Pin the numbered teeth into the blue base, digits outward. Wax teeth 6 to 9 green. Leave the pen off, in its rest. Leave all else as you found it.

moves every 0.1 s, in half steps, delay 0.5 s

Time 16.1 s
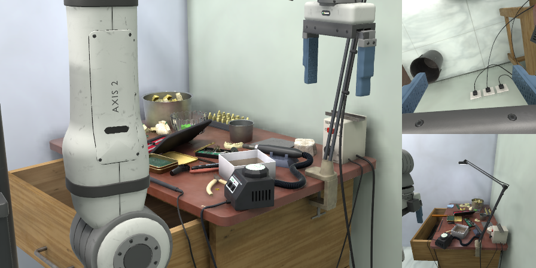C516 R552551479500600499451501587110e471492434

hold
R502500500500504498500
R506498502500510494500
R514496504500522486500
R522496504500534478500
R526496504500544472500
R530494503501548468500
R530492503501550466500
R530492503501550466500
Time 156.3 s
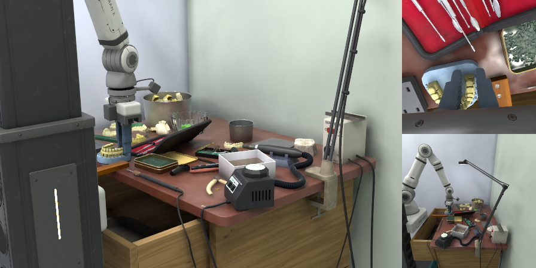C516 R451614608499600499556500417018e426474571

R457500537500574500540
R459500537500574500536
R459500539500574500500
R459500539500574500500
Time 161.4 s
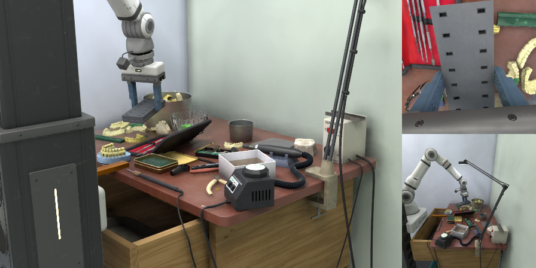C516 R462598654505599514410499543062e426480583

R548488499518554502500
R548488499518556504500
R548490499518556504500
R548490499518556504500
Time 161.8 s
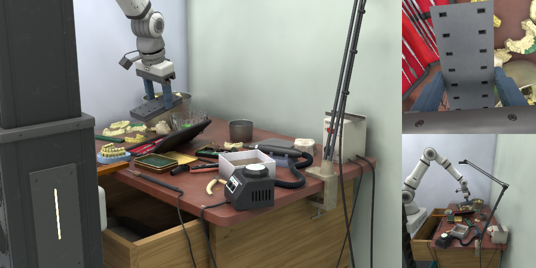C516 R472596655510597524433489574062e429480580

R546490501516554504500
R544492505516554504500
R544494507518556502500
R544498511518556504500
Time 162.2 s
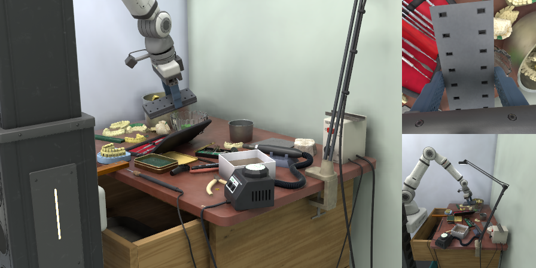C516 R482593655518593530466477591062e431479578

R552500523518554506500
R563508539518552510500
R567520561518546512500
R567528577518542514500
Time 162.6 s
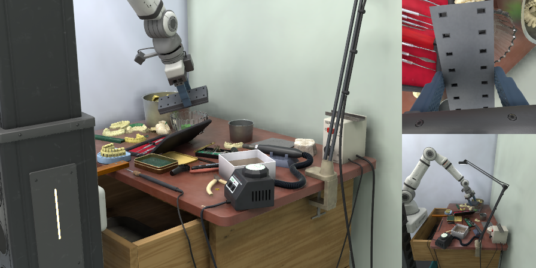C516 R492592655530590532508464593062e433480578

R564534589516540514500
R559534585514538514500
R543528557498528522500
R526520524481514532500
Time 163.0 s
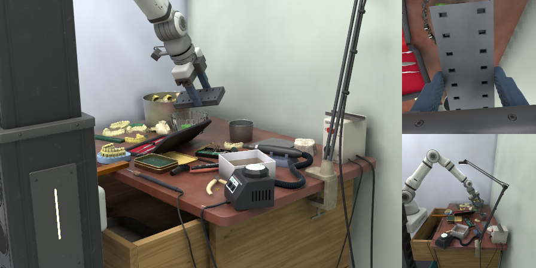C516 R504593663536588531542455579062e439487585

R512514500471504541500
R506514490467500543500
R504516488471500537500
R502524490476500528500
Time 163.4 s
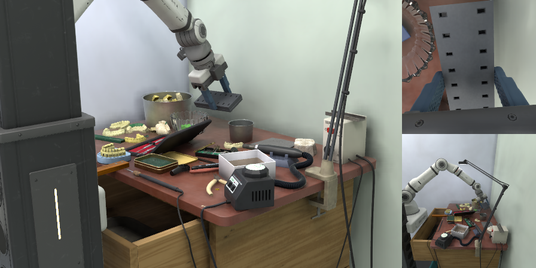C516 R516600679533590528566457562062e448503597

R500542492486500516500
R500556496
R500556498
R500546500
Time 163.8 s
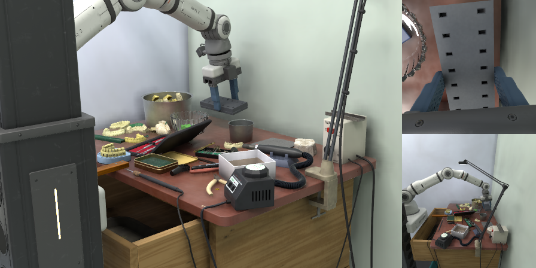C516 R518603678507600506575490566062e458521604

R500532500
R500518500
R500508500
hold
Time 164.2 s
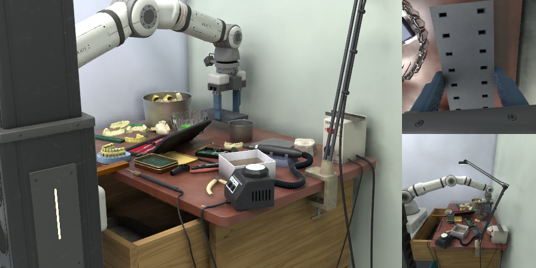C516 R518612677500600500575500566062e461531606

hold
R500502500500500500510
hold
hold
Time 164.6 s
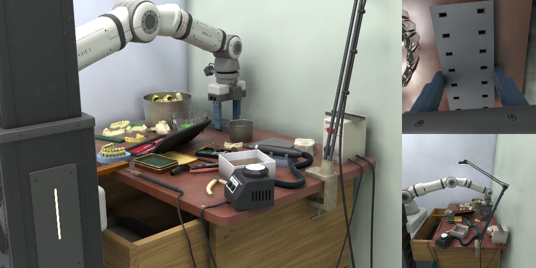C516 R518618677500600500575500566062e462534607

hold
hold
hold
R500494500
R500486500
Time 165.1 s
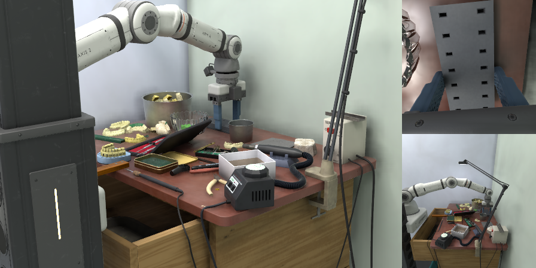C516 R518618677500600500575500566066e462535607

R500470500
R500456500
R500454500
R500464500
R500478500
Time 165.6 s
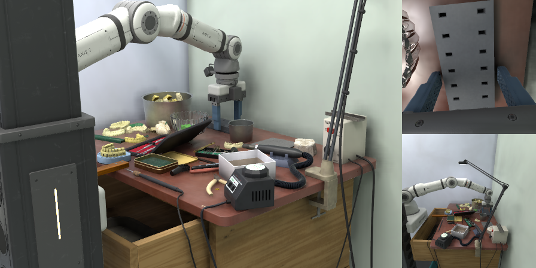C516 R518618677500600500575500566072e462534607

hold
hold
hold
R504488492500500500492
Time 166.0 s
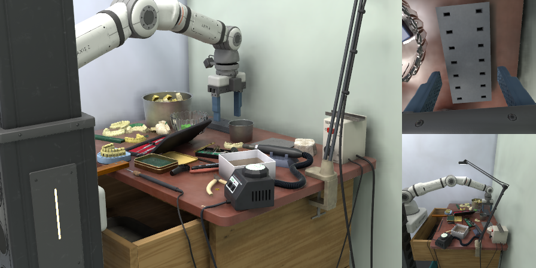C516 R518610677500600500575500566072e461531606

R512476480500498500500
R529462453498492498500
R545462429494484494500
R560472407490474488500
